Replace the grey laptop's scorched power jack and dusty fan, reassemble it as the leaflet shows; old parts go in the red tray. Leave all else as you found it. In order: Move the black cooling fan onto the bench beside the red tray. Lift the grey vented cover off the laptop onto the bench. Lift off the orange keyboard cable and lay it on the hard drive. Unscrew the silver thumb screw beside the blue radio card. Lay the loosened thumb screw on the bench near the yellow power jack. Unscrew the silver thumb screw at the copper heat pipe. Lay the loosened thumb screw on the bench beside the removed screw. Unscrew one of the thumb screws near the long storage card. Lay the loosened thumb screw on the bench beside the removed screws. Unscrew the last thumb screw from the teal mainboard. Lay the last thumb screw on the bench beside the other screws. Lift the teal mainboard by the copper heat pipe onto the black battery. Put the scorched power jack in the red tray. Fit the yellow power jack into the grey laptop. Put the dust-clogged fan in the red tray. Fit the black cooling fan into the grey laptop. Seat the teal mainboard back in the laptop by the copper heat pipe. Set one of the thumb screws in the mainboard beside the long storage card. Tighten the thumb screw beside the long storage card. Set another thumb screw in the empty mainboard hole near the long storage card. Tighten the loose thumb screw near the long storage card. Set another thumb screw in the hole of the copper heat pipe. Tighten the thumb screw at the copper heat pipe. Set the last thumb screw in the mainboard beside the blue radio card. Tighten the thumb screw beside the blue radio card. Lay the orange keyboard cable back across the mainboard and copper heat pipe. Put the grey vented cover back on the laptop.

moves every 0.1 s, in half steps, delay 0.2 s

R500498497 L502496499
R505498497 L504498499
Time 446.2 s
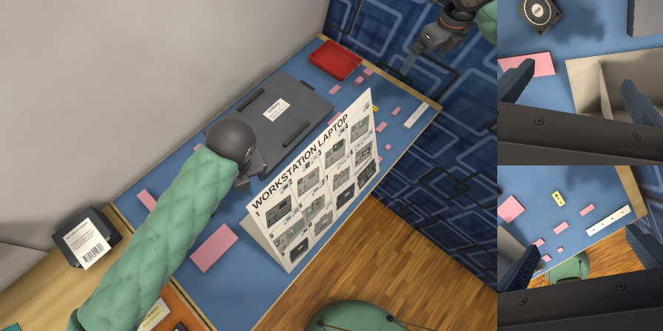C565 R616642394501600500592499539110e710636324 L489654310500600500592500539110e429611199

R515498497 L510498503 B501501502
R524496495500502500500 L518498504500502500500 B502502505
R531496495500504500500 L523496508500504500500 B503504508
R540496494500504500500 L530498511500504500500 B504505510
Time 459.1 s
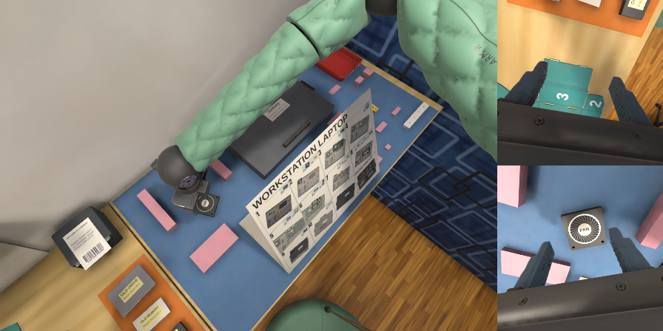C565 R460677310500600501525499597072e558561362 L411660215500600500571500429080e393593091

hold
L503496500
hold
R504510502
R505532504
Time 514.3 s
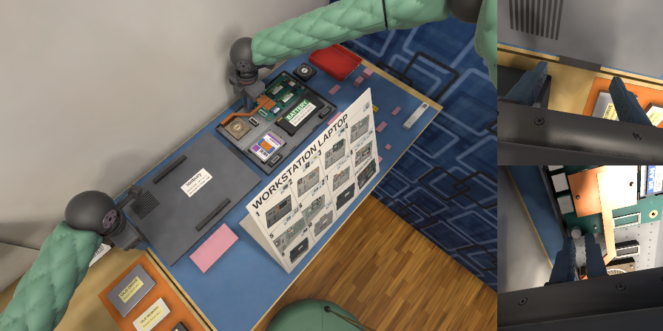C565 R494686397500600500571500430014e604571368 L419679286500600500571500429080e389620163

R513498518
R502498506
hold
hold
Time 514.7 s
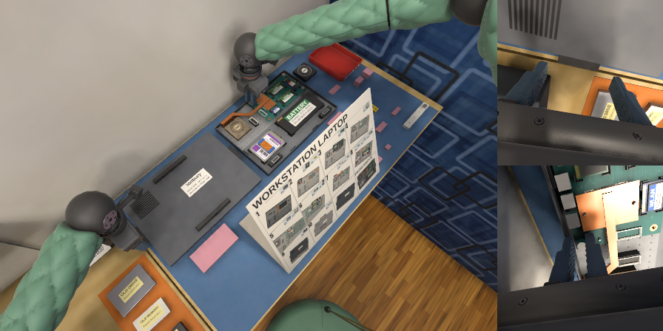C565 R497686400500600499571499430014e605572368 L419679286499600500571500429080e389620163

R503496493e486500500
R507496485
R494496475
R480496468
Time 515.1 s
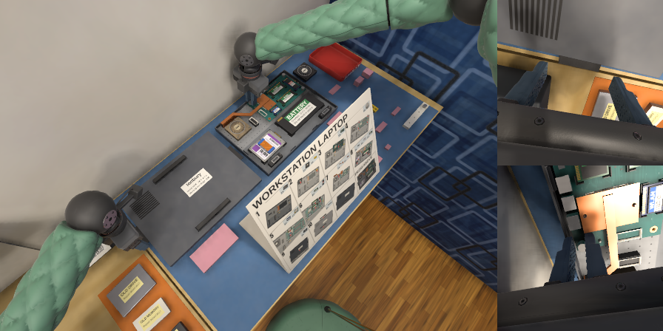C565 R498686401501600499571499430014e606571368 L419679286500600500571500429080e389620163

R475494476
R485494496
R506496518
R523498525
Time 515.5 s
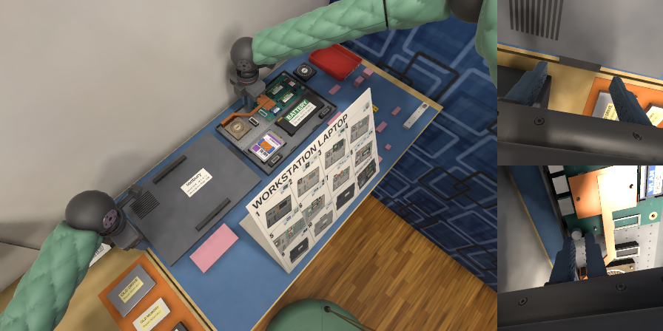C565 R494686397500600500571500430014e604571368 L419679286499600500571500429080e389619163

R527498517
R517496496e493500500
R495496476
R478496466
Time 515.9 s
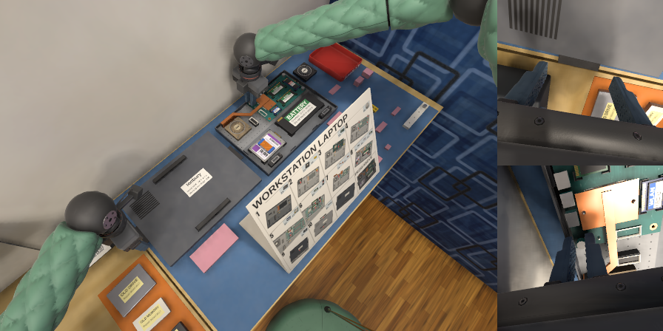C565 R497686400500600499571500430014e606572368 L419679286499600500571500429080e389620163

R477496477
R485494496
R506494518
R523498525
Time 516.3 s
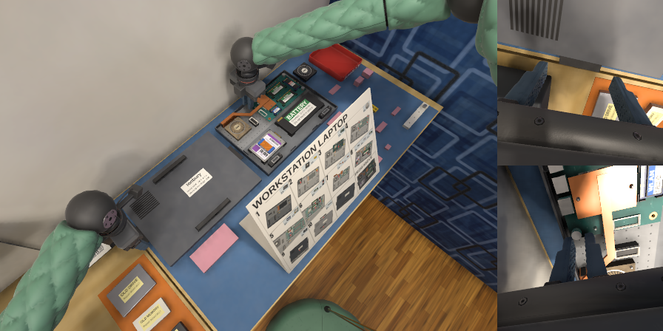C565 R494686397500600500571500430014e604571368 L419679286500600500571500429080e389619163

R527498517
R517498496
R495498476e477502502
R478496466
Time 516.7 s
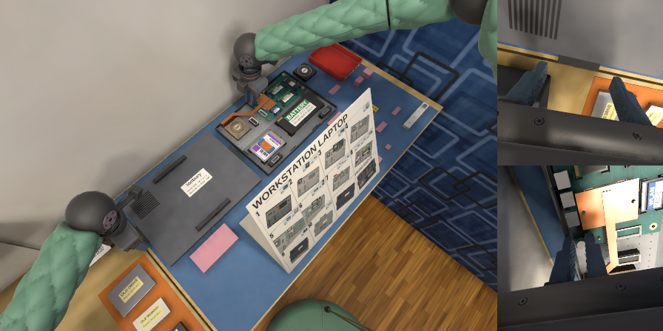C565 R497686400500600499571499430014e606572368 L419679286499600500571500429080e390619163

R475496476
R486496498
R506496518
R525496524
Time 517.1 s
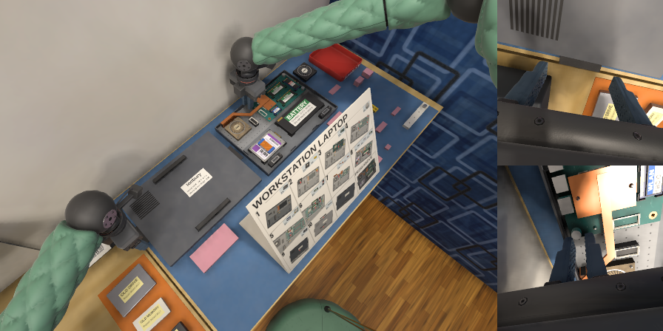C565 R495686397500600500571500430014e604571368 L419679286500600500571500429080e389620163

R530496518
R517498496
R494498475e478500501
R476496466
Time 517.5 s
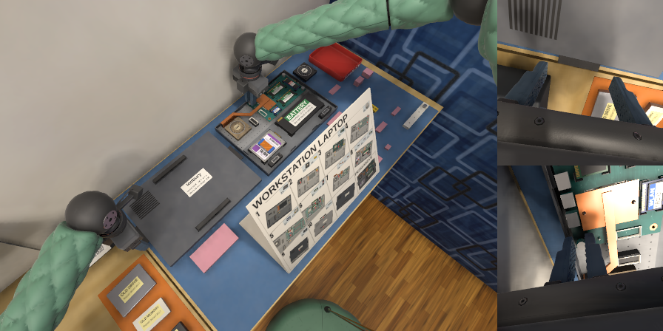C565 R498686400500600499571500430014e606572368 L419679286499600500571500429080e389620163

R478496476
R489496495
R505494511
R518496514
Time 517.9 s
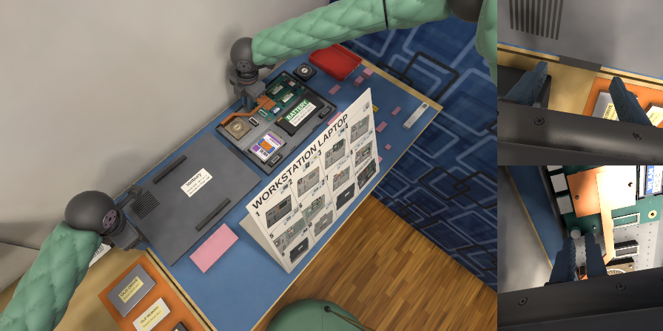C565 R495686396500600500571500430014e604571368 L419679286500600500571500429080e389619163

R516496508
hold
hold
R499496496502500499486
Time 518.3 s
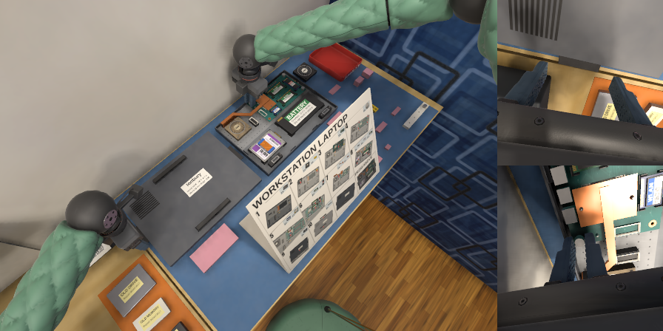C565 R497686399500600500571500430014e605571368 L419679286499600500571500429080e389619163

R500496497
hold
hold
hold
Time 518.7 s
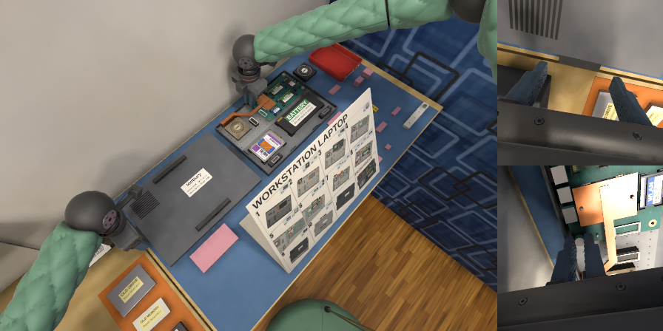C565 R496686399500600500571500430010e605571368 L419679286500600500571500429080e389619163

R500492497
R500490497
hold
R500494497
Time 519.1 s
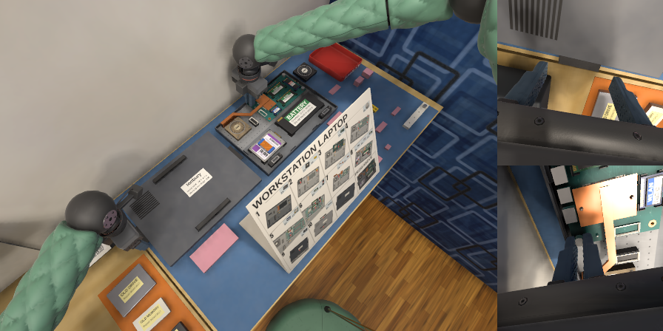C565 R496686399500600500571500430009e605571368 L419679286499600500571500429080e389619163

hold
hold
R500488497
R505478497
R521458495
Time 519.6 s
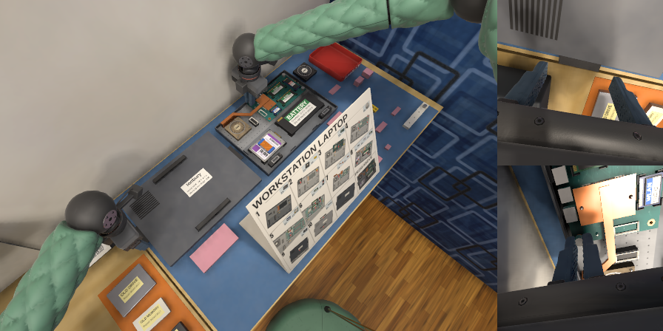C565 R497685399500600500571500430009e605571368 L419679286499600500571500429080e389619163

R541444493e535480497
R573456492e560482494
R598482489e573496489
R608496489e581506486
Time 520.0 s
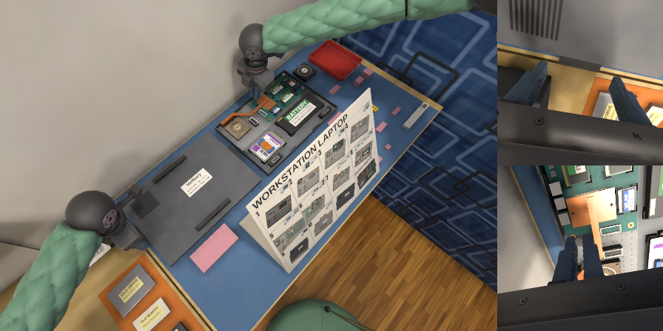C565 R501678399500600500571500430009e612567368 L419679286500600500571500429080e389619163

R609496488e582504483
R609498488e581506479
R605498489e579506476
R608498489e581506472
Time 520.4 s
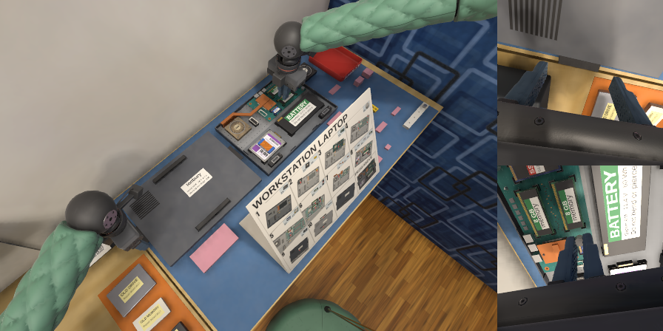C565 R524676397500600500571500430009e634566364 L419679286499600500571500429080e389619163

R607496488e578504469
R607496488500502500500e578506464
R609496488e577508460
R609496488
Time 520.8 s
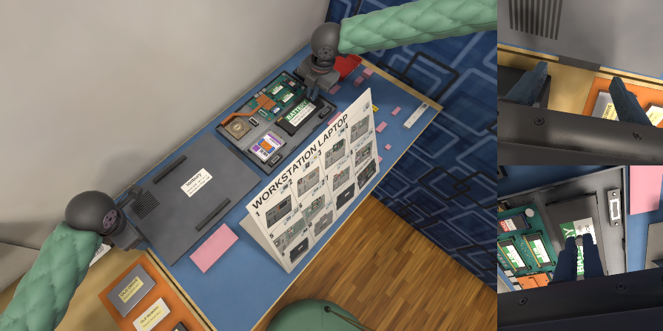C565 R550676395500600500571500430009e656566356 L419679286500600500571500429080e389620163

R608496489
R609498488
R609496488
R607496488
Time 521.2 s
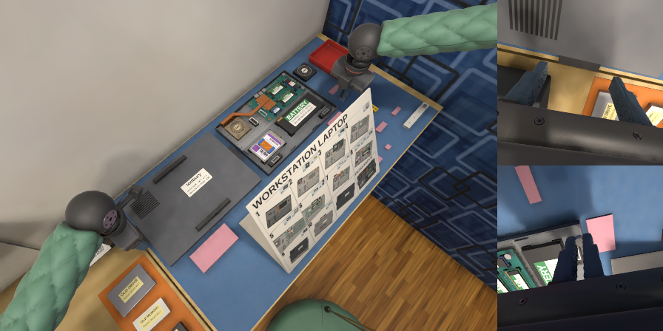C565 R571676394500600500571500429009e676568344 L419679286499600500571500429080e389620163

R607496488
R607498488
R609498488e553512440
R608496489e552514438
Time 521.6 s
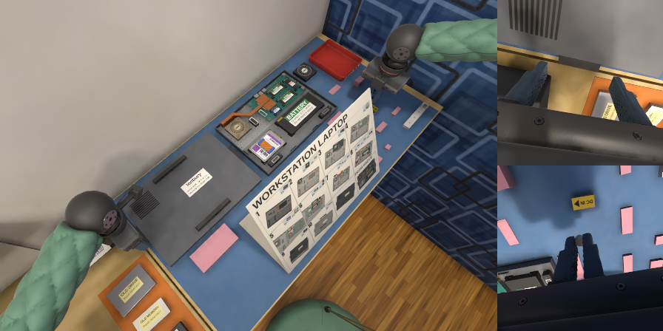C565 R598676392500600500571500429009e694571329 L419679286499600500571500429080e389620163

R609496488e549514435
R609498488e545514436
R602498488
R586512490
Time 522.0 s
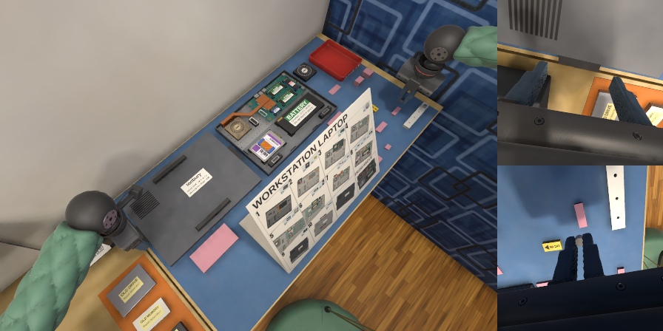C565 R621676390500600500571500429009e708574313 L419679286499600500571500429080e389620163

R561526493
R534542496
R518548497
R506530498e488500521
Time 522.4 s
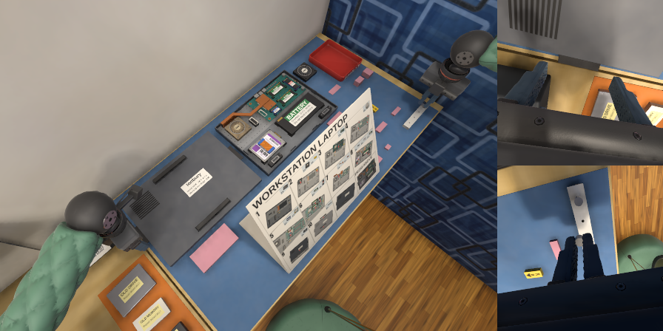C565 R638680388500600500571500429009e715575302 L419679286499600500571500429080e390620163

R502508496e490508514
Re494506509
hold
R500496497
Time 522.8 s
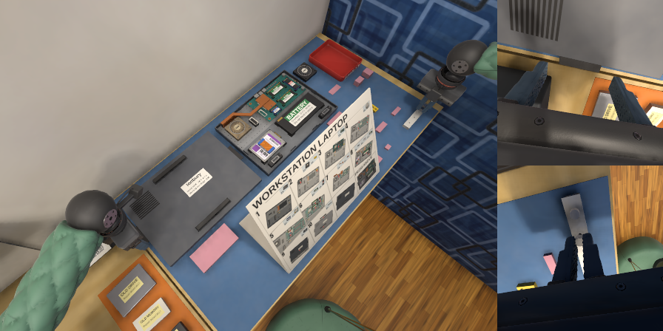C565 R639687389500600500571500429009e715575303 L419679286500600500571500429080e389620163

R499502498
R499510498
R499512498
R500510497
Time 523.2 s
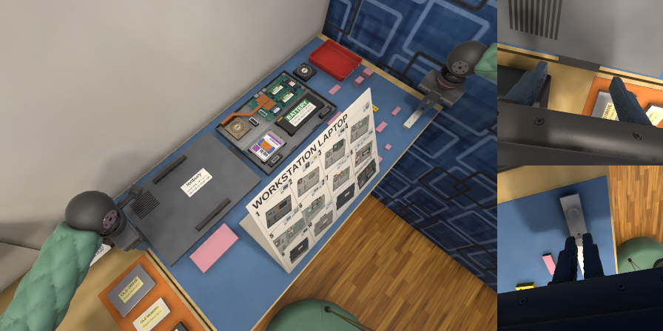C565 R639687388500600500571500429009e715575303 L419679286499600500571500429080e389620163

R500504497
hold
hold
R500496497500500500510
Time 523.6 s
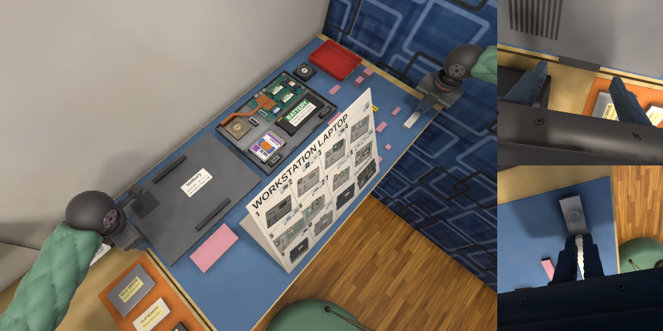C565 R639690389500600500571500429009e714575304 L419679286499600500571500429080e389620163

hold
hold
hold
hold
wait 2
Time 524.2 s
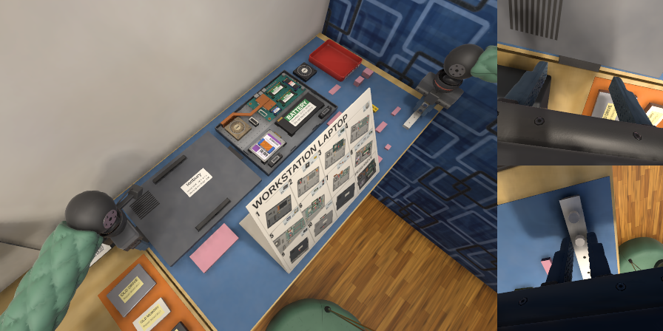C565 R639690389500600500571500429019e714575304 L419679286499600500571500429080e389620163

R500494497
R500490497
R500488497
R498480497
R488456501
R476436507
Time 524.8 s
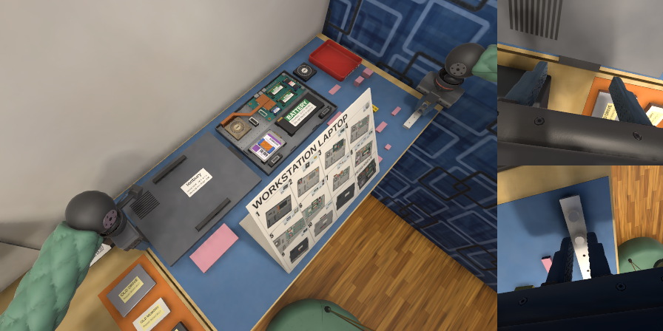C565 R639689389500600500571500429019e714575304 L419679286499600500571500429080e389620163

R448444517500504500500e478500535
R423468526500506500500e459502563
R406486533500506500500
R402496535500506500500
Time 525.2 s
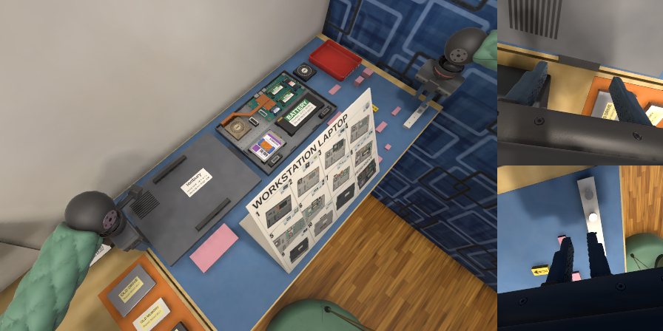C565 R631678391500600500569500428019e713575305 L419679286499600500571500429080e389620163

R401498534501506502500
R403494533501506502500
R404492531501506502500
R401494534501506502500
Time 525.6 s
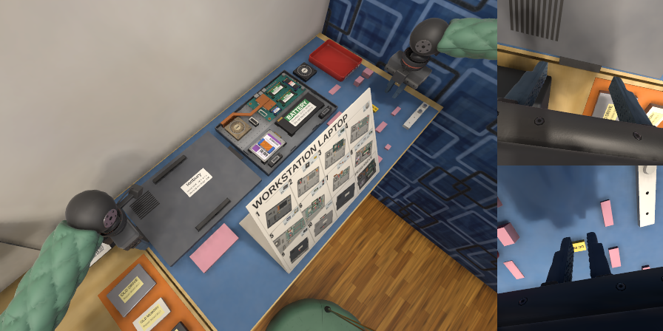C565 R613678399500600500566500425019e701572322 L419680286500600500571500429080e390620163

R404496534500506500500
R401496534500506500500
R402496535503506500500
R402496535503506500500e401488571
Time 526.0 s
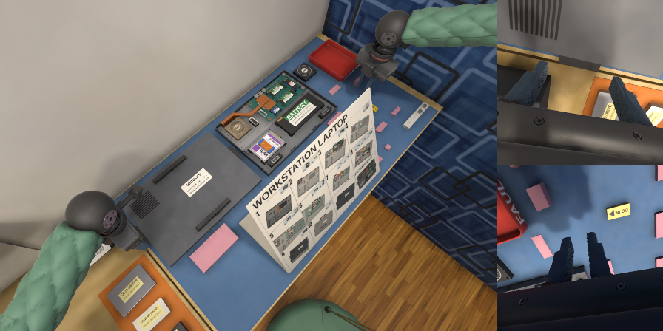C565 R589677407499600500562500422019e685569337 L419679286499600500571500429080e389620163

R403494533501506502500e397486566
R403492533501506502500e394490561
R401494534500506500500e390494559
R406496533500506500500e390500552
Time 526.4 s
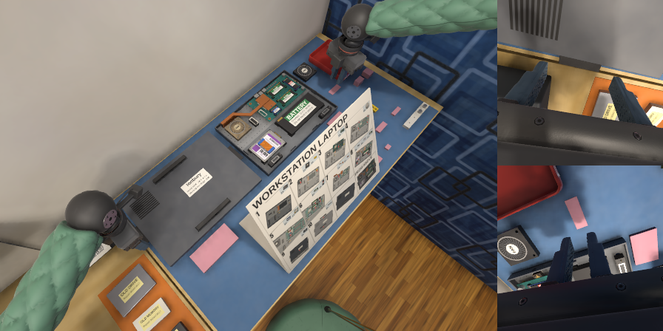C565 R570677414499600501559501419019e666567350 L419679286499600500571500429080e389620163

R404496534501504502500e389502547
R406496533503506500500e385504543
R404496531503506500500
R406498530501506502500
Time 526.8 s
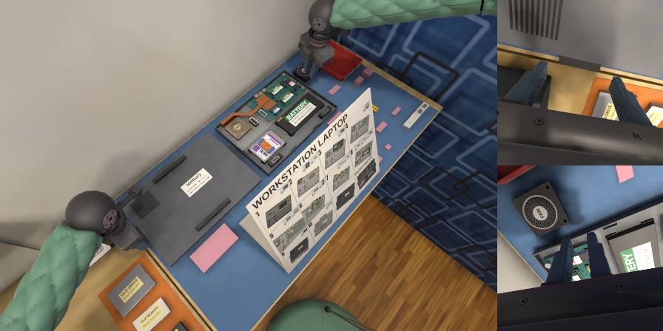C565 R546677423499600501555501417019e645566360 L419679286499600500571500429080e389620163

R433514523
R462528512
R485522503
R497506500
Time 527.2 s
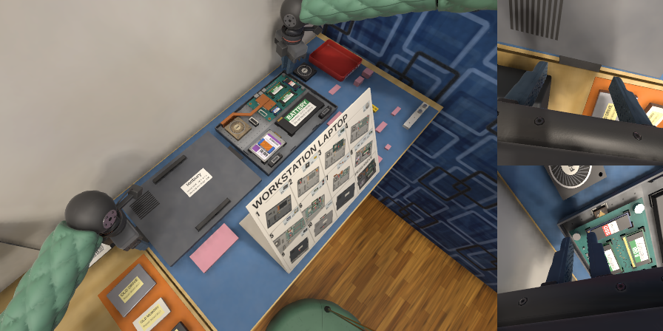C565 R528680429499600501552501415019e627567365 L419679286500600500571500429080e389620163

hold
hold
hold
hold
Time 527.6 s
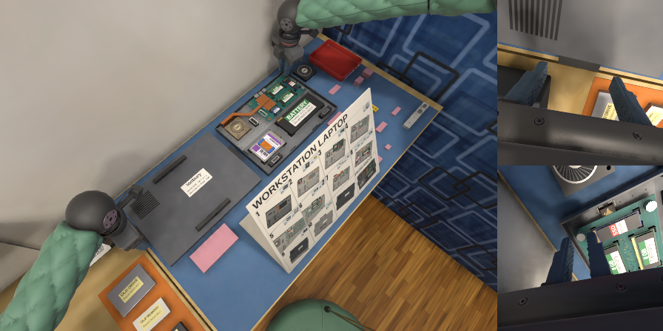C565 R527682430498600501552502415019e623569366 L419679286499600500571500429080e389620163

R500502497502502499500
R502508496
R502512496e466510507
R500512497e467514506
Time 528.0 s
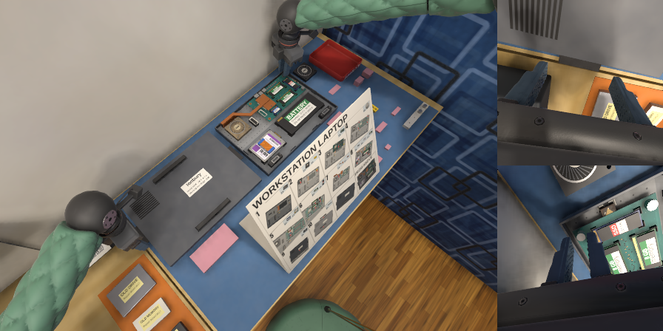C565 R527683430499600502552502414019e623569366 L419679286500600500571500429080e389620163

R500504497500500500500e473512504
hold
hold
R500496497500500500481
